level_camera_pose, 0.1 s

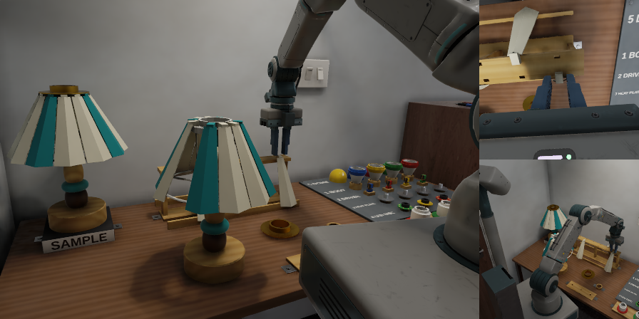R 120 221 920, 1 100 0, 91 -1 42, 22. Base. Camera 1157, 1 26 96, 100 -2 0
R530555480501600500591499542022 B500500500

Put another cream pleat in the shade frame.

R530557480
